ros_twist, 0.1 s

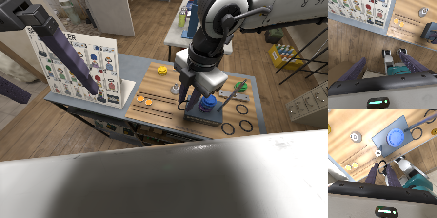R 339 -105 156, -2 4 -100, -88 -48 0, 32. L 301 197 307, 0 0 -100, 7 -100 0, 128. Base. Head -6 60. Camera 136 -7 485, 49 -5 -87, -10 -99 0

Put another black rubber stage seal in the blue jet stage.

right_twist: {linear: {x: -0.051, y: -0.168, z: 0.144}, angular: {x: -0.11, y: -0.02, z: -0.98}}
right_gripper: {position: 0.031}
left_twist: {linear: {x: 0.000, y: 0.000, z: 0.000}, angular: {x: 0.00, y: 0.00, z: 0.00}}
left_gripper: {position: 0.128}
cmd_vel: {linear: {x: 0.000, y: 0.000}, angular: {z: 0.00}}
head: {pan: 0.00, tilt: 0.00}
